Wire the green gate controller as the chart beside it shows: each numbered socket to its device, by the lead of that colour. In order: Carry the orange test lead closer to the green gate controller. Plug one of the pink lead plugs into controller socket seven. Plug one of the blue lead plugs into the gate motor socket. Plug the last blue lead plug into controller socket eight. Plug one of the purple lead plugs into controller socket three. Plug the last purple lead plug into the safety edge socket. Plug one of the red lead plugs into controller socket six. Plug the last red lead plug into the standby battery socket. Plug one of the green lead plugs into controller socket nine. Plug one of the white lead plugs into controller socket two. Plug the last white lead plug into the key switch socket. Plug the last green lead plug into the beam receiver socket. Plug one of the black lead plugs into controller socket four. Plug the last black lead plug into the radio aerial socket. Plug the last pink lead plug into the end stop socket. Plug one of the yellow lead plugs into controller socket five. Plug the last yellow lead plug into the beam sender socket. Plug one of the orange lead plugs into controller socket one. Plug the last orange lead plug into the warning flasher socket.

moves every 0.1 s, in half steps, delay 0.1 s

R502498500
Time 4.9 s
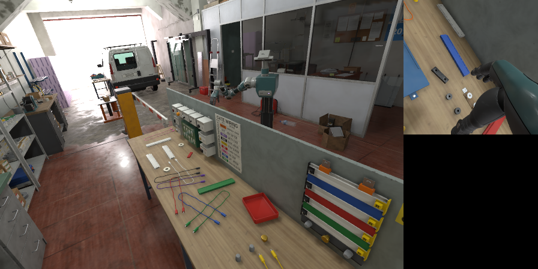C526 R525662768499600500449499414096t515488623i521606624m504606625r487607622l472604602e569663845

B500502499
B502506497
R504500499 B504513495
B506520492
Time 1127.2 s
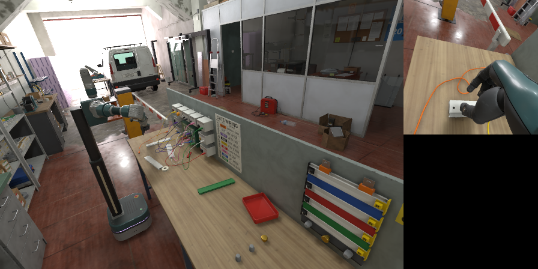C526 R342687673478598503490495599011t515528624i516566626m506543574r490540566l479539559e375603577

R464522490484448489500
R464522490484446489500
R466522490484444491500
R465524488484444493500
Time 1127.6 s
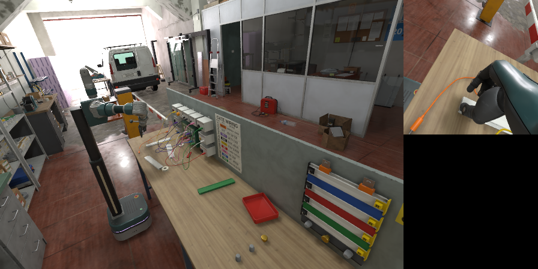C526 R336692670489598485454508589011t515528624i516566626m506543574r490540566l479539559e378602589

R467524488484444493500e506508570
R469524485484444493500e504506570
R471526485483444495500e501514571
R473526485482446499500e497520572
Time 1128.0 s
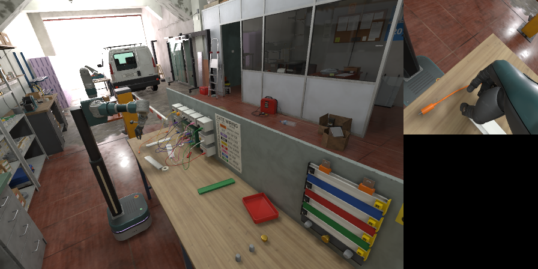C526 R330697666503596472424520562011t515528624i516566626m506543574r490540566l479539559e379603603

R477526484480446502500
R481528483478446504500
R487528482477448510500
R493528481476450512500
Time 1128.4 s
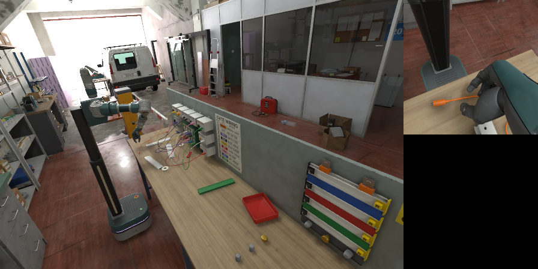C526 R327703662514591461406525524011t515528624i516566626m506543574r490540566l479539559e378608618

R496530480474450515500
R498530480475452517500
R499526482477456516500e475552543
R499522482478462516500e476560525
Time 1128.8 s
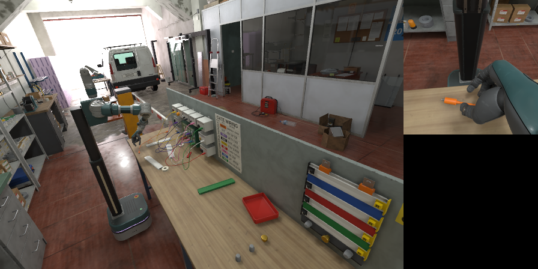C526 R327709657519585451402514486011t515528624i516566626m506543574r490540566l479539559e374617630

R500518486482470511500e477560510
R498514490487480506500e482548503
R497506496494490503500e490526502
R498502500
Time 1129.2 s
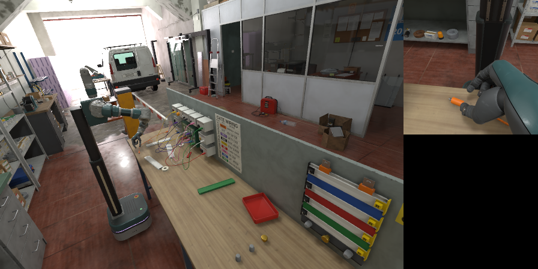C526 R327712654522581446406504466011t515528624i516566626m506543574r490540566l479539559e369628634

hold
R498500500500500498500
hold
R498504498
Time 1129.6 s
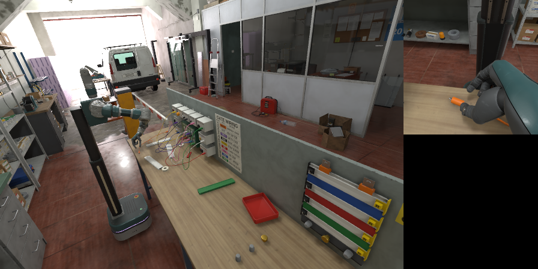C526 R327712654523581446406504466011t515528624i516566626m506543574r490540566l479539559e369629633

R503524491500510500500
R507544484502518498500
R506534487502514498500
R501514496500506500500
